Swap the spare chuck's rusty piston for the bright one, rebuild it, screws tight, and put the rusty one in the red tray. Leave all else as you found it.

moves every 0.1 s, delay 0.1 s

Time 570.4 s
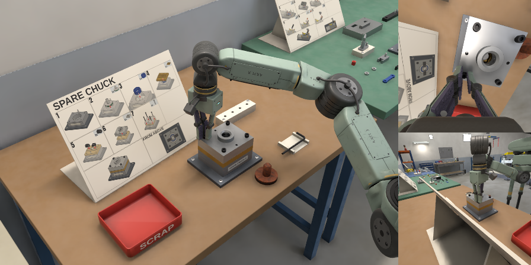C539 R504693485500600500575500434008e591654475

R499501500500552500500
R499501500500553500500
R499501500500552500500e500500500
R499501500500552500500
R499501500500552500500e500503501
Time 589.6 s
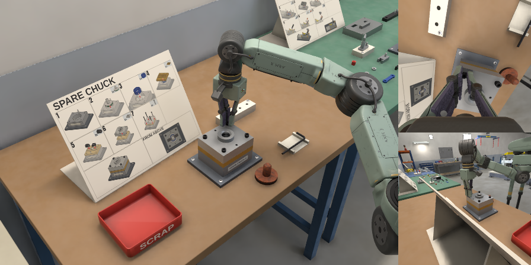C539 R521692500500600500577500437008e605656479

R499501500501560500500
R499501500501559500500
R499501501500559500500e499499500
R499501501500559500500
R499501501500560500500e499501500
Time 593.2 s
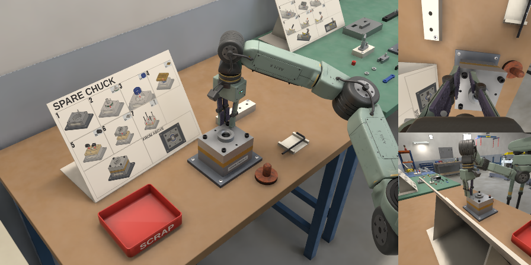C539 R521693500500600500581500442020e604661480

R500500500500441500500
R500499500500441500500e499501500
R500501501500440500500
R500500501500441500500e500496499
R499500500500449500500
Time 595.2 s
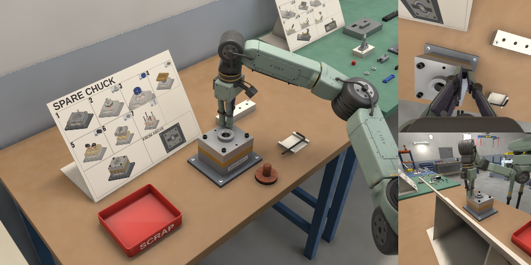C539 R521693501500600500558500582010e604661481

R501500499500545500500
R501500499501552500500
R500500499500552500500e503488495
R500501499500552500500
R500501499500552500500
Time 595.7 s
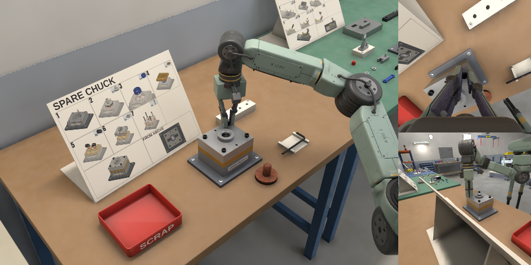C539 R521693501500600500600500510010e605657479

R500501499500552500500
R499501499500552500500
R499501499500552500500
R499501499500553500500
R499501499500553500500e498498500
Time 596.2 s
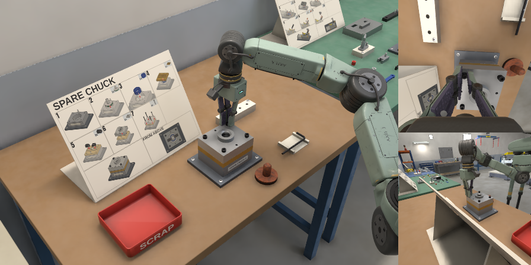C539 R522693501500600500563500423010e606652477

R498501499500553500500
R498501500500552500500e499498499
R498501500500552500500e499503501
R498501500501553500500
R498501500501552500500e500501500
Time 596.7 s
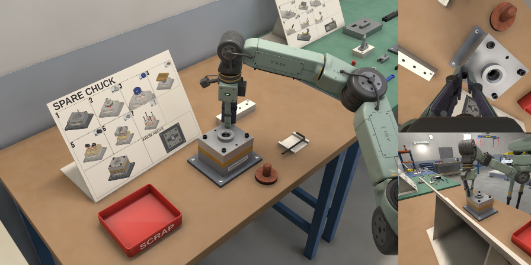C539 R521693500501600500470500405010e606651476

R498501501501552500500e500504502
R498501501500553501500
R499501501501552501500e500502501
R499501501501552500500
R499501501500552500500
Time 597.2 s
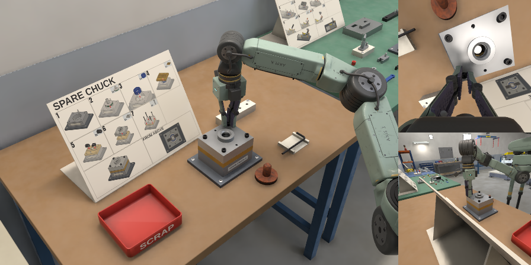C539 R521693500500600500404500472010e606651476

R499501501500552500500e500501501
R500501501501553500500e500503502
R500501501501552500500e500500500
R500501501500553500500e500502501
R500501501500552500500
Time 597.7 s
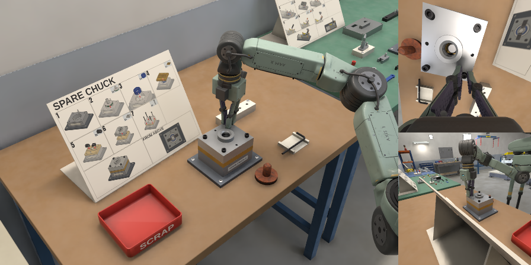C539 R521693501500600500424500565010e606650476

R500501500500552500500
R500500500500483500500
hold
hold
hold
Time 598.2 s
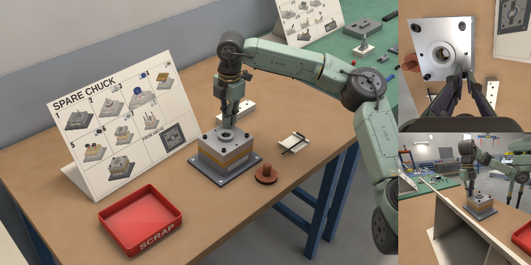C539 R521693501500600500434500575009e606651476

hold
R500500500500500500515
hold
hold
hold
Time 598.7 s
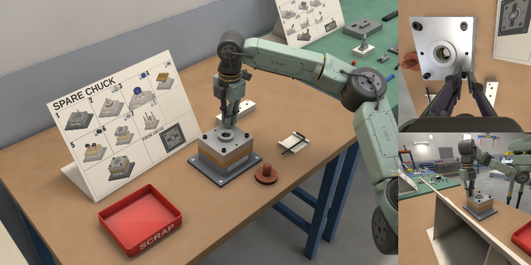C539 R521693501500600500434500575016e606651476

hold
hold
R500499500500489500500
R499495500500467500500
R499492500500449500500
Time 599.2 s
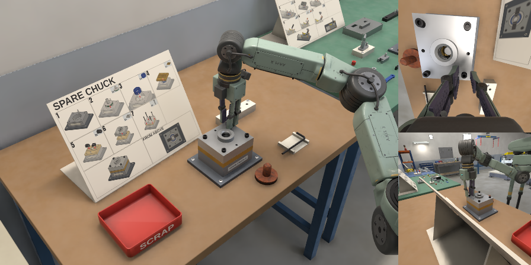C539 R521692501500600500425500566024e606651477

R500491500500444500500
R501492500500444500500
R501495498500443500500
R503498496500442500500
R506500493500443500500
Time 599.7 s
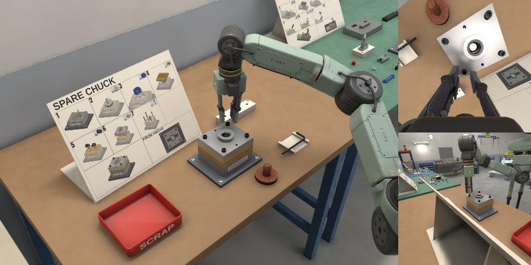C539 R521689500500600500405500468024e604655478

R509500491500443500500
R510500489500443500500
R511500487500443500500e512503502
R512500487500444500500e514500501
R513500486499443499500e513501501
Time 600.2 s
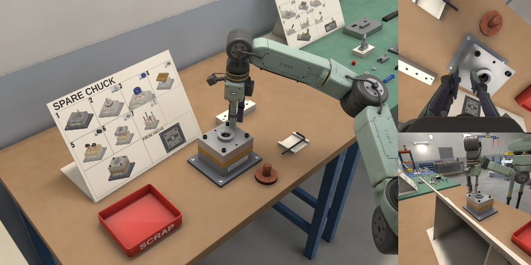C539 R526689494500600501483501401024e610658480

R513500487499444499500e513499500
R512501488500444500500e514500500
R511500489500444500500e513497499
R509500490499443499500e509500500
R507500492499444499500e507499499
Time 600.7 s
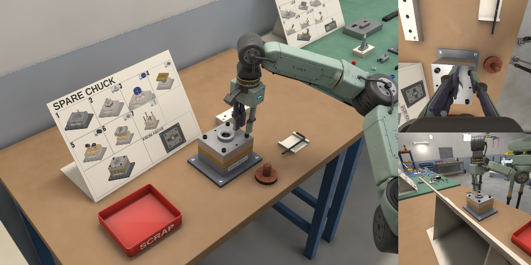C539 R533689488500600501578500437024e617658480

R505502495500443500500e506501500
R503504497500443500500e503506502
R501505499500444500500e502502501
R500505500500444500500e501501500
R500504500500443500500e501498499
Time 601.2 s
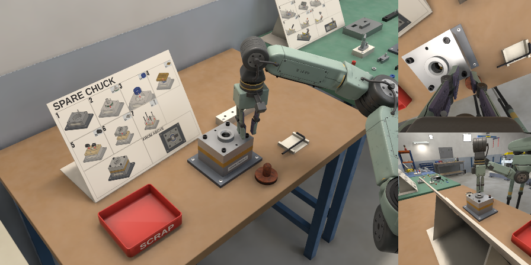C539 R535690486500600500593500537024e620659480

R500505500500444500500e499505502
R500504500500455500500
R500503500500476500500
hold
hold
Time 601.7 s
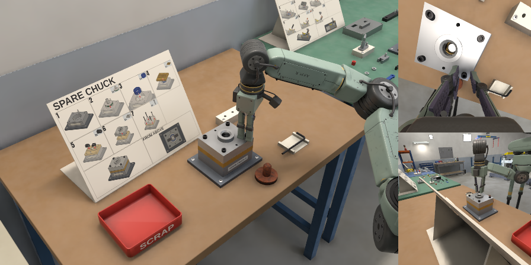C539 R535692486500600500543500590024e620662481

R500500500500501500476
hold
hold
hold
hold
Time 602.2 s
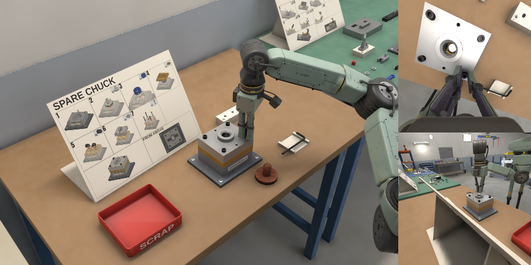C539 R535692486500600500544500590011e620662481

hold
hold
hold
R500499500500502500500
R499499500500522499500
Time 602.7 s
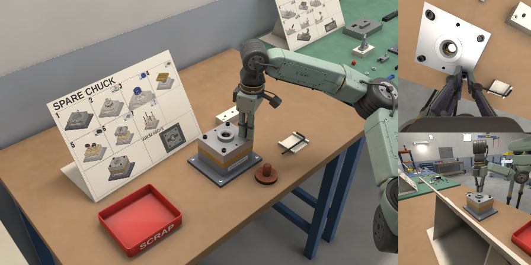C539 R535692486500600500544500590010e620662481

R499499500500546499500
R499499500500558500500
R499499500501559500500
R499499500501560500500e505478490
R499499500501560500500
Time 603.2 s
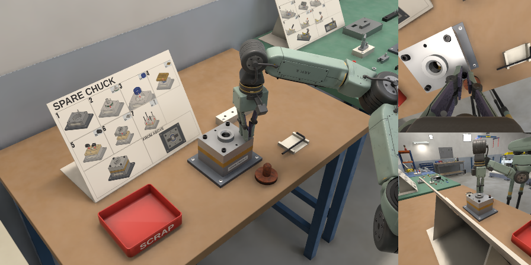C539 R535692486501600500598499521010e621655479

R499499500501559500500e501492496
R499499500501560500500e500502501
R499499501500560500500e500501500
R499499501501559500500e500498499
R499499501501558500500e500497499
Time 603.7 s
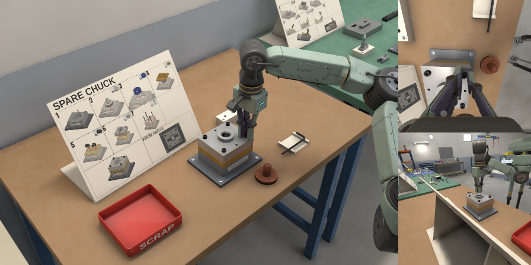C539 R535692485501600499562499422010e622651477

R499499501501560500500e500502501
R499499501501560500500e500499499
R499499501501561500500e500501500
R500499501501561500500e501497498
R500499501501559500500e500499500
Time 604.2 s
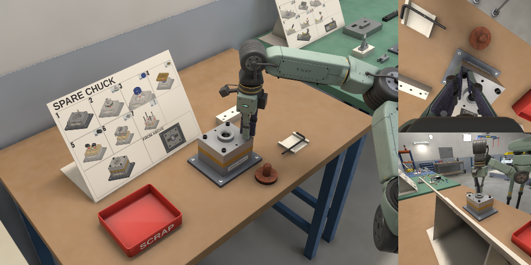C539 R534692485501600500457500410010e622651477

R500499501501560500500e500500500
R500499501501559500500e499500500
R500499501500561500500e499502501
R500499501500560500500e500499500
R500499500500559500500e500498499
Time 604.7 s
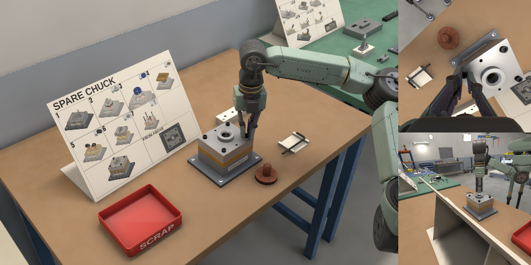C539 R534692486500600500400500500010e622651477

R500499500500557500511e500498499
R500499500500536500500
R500499500500513500500
hold
R500500500500497500500
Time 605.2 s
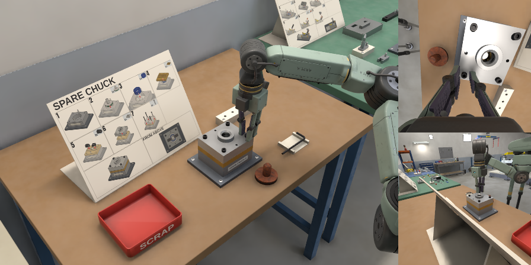C539 R534692486500600500421500562021e622650476

R500500500500478500500
R500500500500455500500
R500501500500442500500
R500501500500440500500
R500500499500441500500e494519508
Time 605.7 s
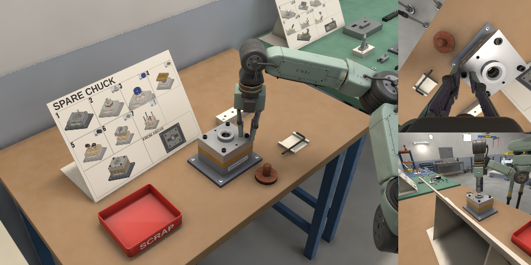C539 R534692486500600500400500499021e621655479

R500500499500440500500e497509504
R500500500500440500500
R501500500500442500500e501497499
R500500500500440500500
R500500500500441500500e500500500
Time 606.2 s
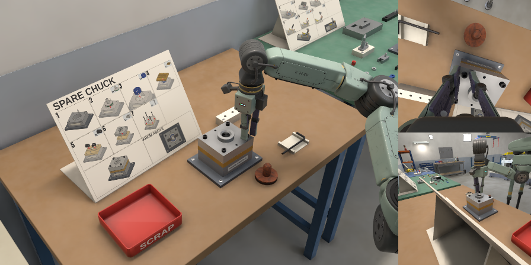C539 R535692486500600500456500410021e620659481

R500500500500440500500e501499499
R501500500500441500500e502498499
R500500500500440500500e500500500
R500500500500439500500e499503501
R500500500499441500500e499500500
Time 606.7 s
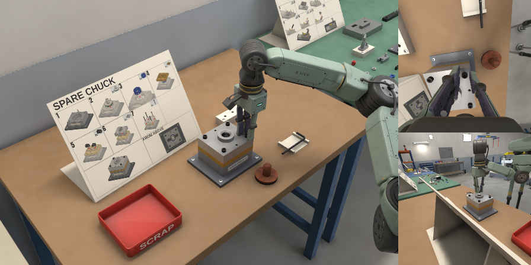C539 R535692486500600500562500422021e620659480

R500500501499441500500e500500500
R500500501500440500500e501497499
R500500500500440500500e500500500
R500500500500440500500e501497499
R500500500500441500500
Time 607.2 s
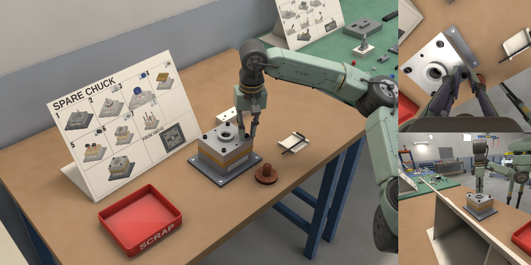C539 R535692486500600500598500522021e620660481

R500500500500441500500e500500500
R499500500500444500500e500498499
R500500501500464500500
R500500500500486500500
hold
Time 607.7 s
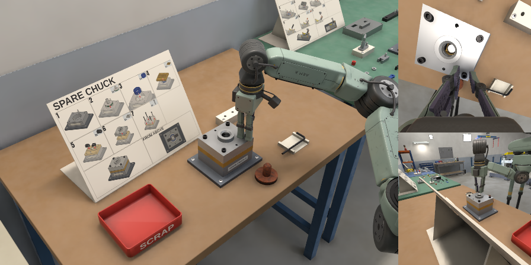C539 R535692486500600500545500589021e620660481

hold
R500500500500501500479
hold
hold
hold
hold
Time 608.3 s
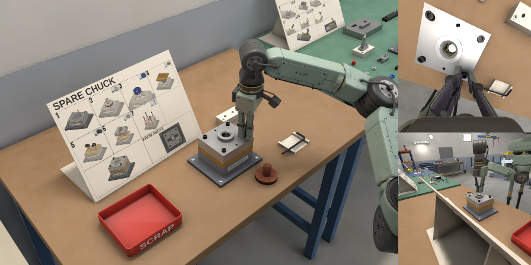C539 R535692486500600500544500590011e620660481

hold
hold
hold
R500500500500502500500
R500500500500522500500
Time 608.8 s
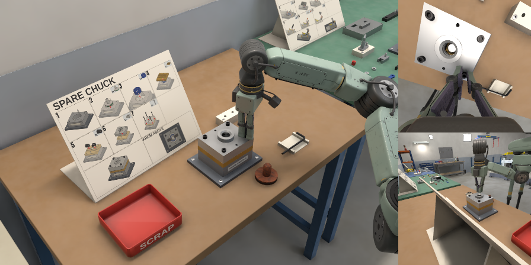C539 R535692486500600500544500590009e620660481

R500500500500546500500
R500500500500557500500
R500500500500559500500
R500500500500559500500
R500500500501561500500e502490495
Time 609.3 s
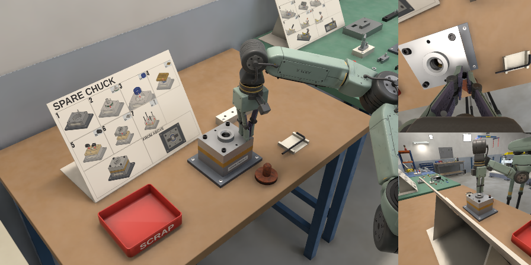C539 R535692486500600500594500533008e622654478

R499500500501561500500
R499500500500560500500e500498499
R499500500500559500500e499502501
R499500500500559500500e499502501
R499500500500561500500e499503502
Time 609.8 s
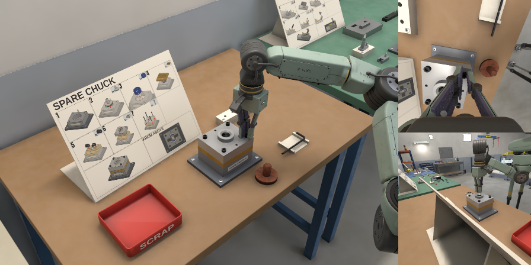C539 R535692485500600500571500429008e622651476

R499500500500559500500e500499500
R499500501500559500500e500499500
R499500501500560500500e500498499
R499500501501559500500e499502501
R499500501501559500500
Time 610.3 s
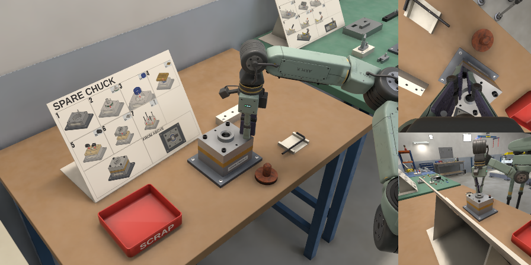C539 R535692485500600499466500406008e622651477

R500500501500559500500e500500500
R500500501500561500500e500501500
R500500501500560500500e499502501
R500500501500561500500e499502501
R500500501500560500500e500500500
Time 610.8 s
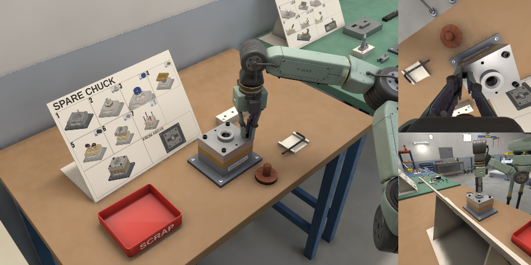C539 R534692486500600500401500489008e622651476

R500500501500557500512e500497499
R500500501500537500500
R500500500500514500500
Re499502501
R500500500500497500500
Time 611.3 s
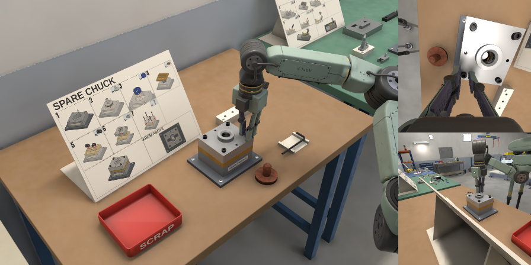C539 R534692486500600500422500562020e622650476

R500500500500477500500
R500500500500454500500
R500501500500443500500
R500501499500441500500
R500500499500440500500
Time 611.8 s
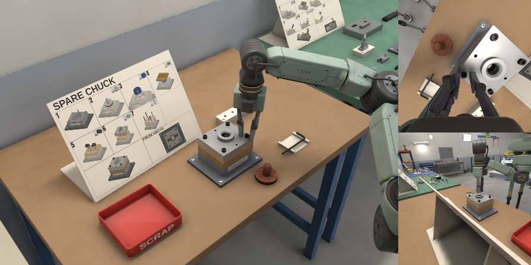C539 R534692486500600500401500511021e621656479

R500500500500439500500e497505502
R500500500500440500500
R501500500500441500500e501498499
R500500500500441500500
R501500500500441500500e501499500
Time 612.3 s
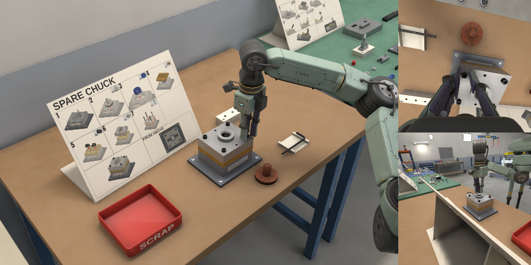C539 R534693486500600499447500415021e620659480

R500500499500439500500e500500500
R500500500500441500500e501497499
R500500500500441500500e500501500
R501500501500441500500e501501500
R500500500500441500500e501501500
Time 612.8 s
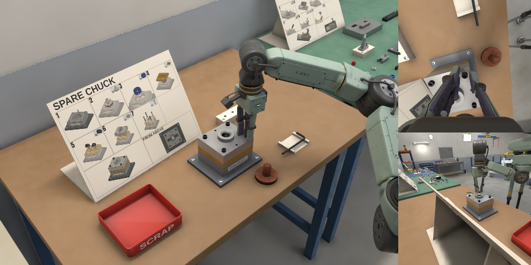C539 R535692486500600500553500415021e620659480

R500500500500440500500e501497499
R500500500500439500500e500499500
R500500501500440500500e499505502
R500500500499441500500e500500500
R500500500500440500500e500500500
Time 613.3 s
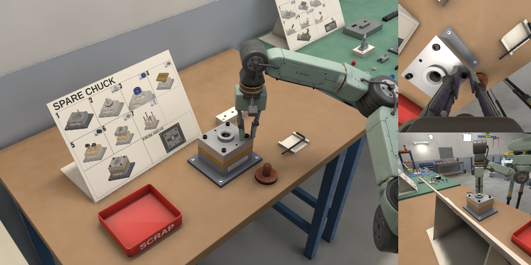C539 R535692486500600500599500510021e620660481

R500500501500440500500e500497499
R499500500500444500500
R500500500500462500500
hold
R500500500500498500500
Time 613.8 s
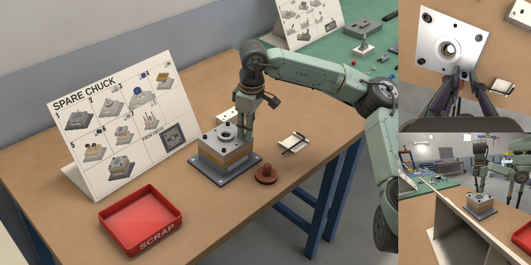C539 R535692486500600500546500589021e620661481

hold
R500500500500500500479
hold
hold
hold
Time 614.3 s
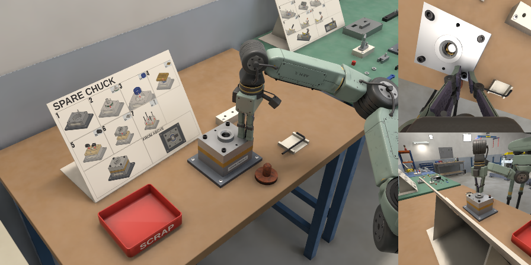C539 R535692486500600500544500590011e620661481

hold
hold
hold
hold
R500500500500503500500
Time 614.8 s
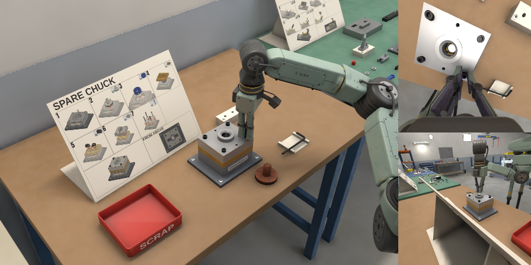C539 R535693486500600500544500590010e620661481

R500500500500522500500
R500500500500545500500e504485494
R500500500500557500500
R500500500500560500500
R500500500500560500500
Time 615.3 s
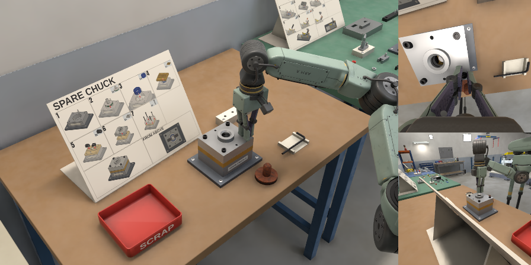C539 R535693486500600500591500542010e621656479

R500500500500559500500e502489495
R499500500500560500500e501492496
R499500500500559500500e499498499
R499500500500560500500e499498499
R499500500500560500500e499501501
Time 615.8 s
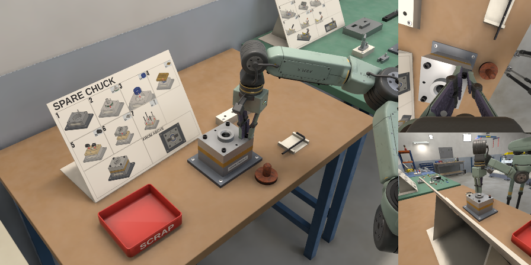C539 R535693485500600500578500437010e622651477

R499500500501559500500e499502501
R499500500501560500500e499502501
R499500501500559500500e500499499
R499500501500558500500e500498499
R499500501501561500500e500502501
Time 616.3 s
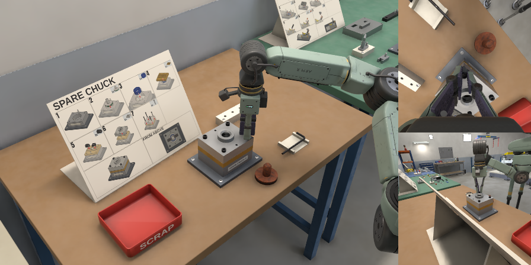C539 R535693485501600500478500402010e622651477

R499500501501560500500e500500500
R499500501501560500500e500502501
R500500501501560500500e501498499
R500500501501561500500e500500500
R500500501501561500500e500500500
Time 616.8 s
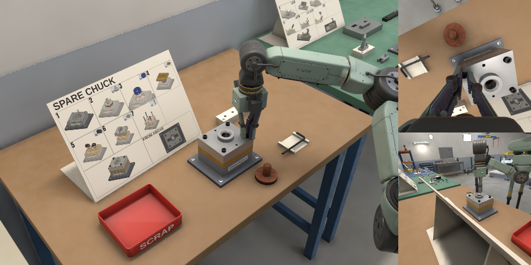C539 R534693485500600500402500478010e622651477

R500500501500559500500e500502501
R500500501500557500511
R500500501500537500500
R500500500500514500500
hold
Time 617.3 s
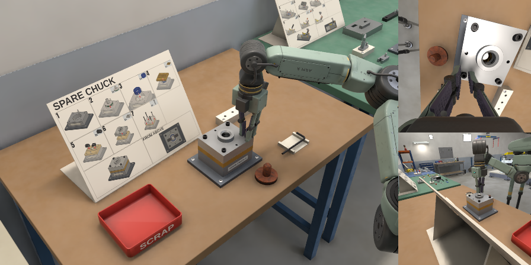C539 R534693486500600500421500562019e622649476

R500500500500497500500
R500500500500478500500
R500500500500455500500e497518509
R500500500500442500500
R500501500500441500500
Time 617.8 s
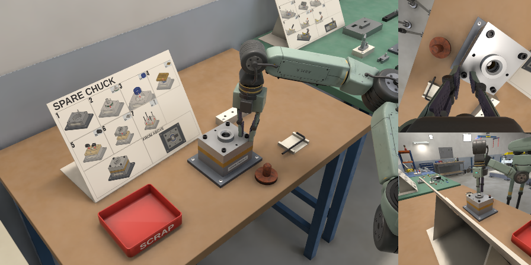C539 R534693486500600500402500522021e622653477

R500500499500440500500
R500500499500441500500e497510504
R500500500500440500500e499504502
R501500500500441500500
R500500500500441500500e500500500
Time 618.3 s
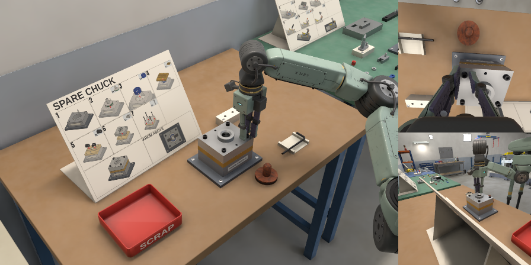C539 R534693486500600500438500422021e620660481

R500501500500440500500e501498499
R501499500500440500500e502495498
R500500500500440500500
R500500500500441500500e500498499
R500501500500441500500
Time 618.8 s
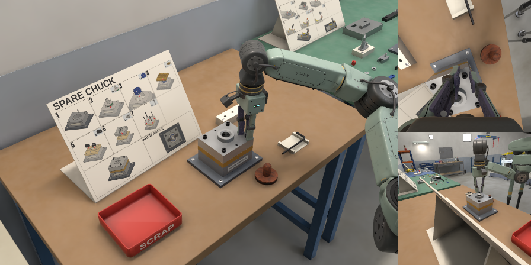C539 R535693486500600500543500410021e620660481

R501500500500440500500e502497499
R500500500500439500500e500500500
R500500501500441500500e501498499
R500500501500440500500e499501500
R500500501500440500500e500497499
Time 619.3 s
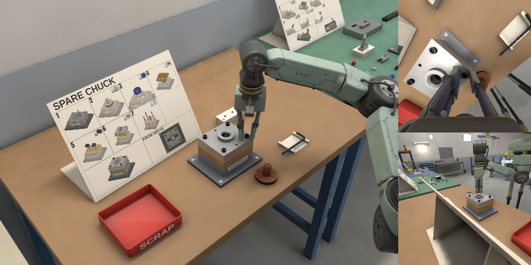C539 R535693486500600500600500499021e620660481

R500500500500439500500e499499500
R500500500500440500500
R500500500500442500500e500500500
R499500500500463500500
R500499500500485500500
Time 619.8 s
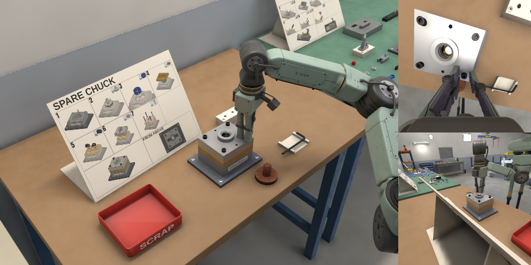C539 R535693486500600500549500587021e620660481

hold
hold
R500500500500501500479
hold
hold
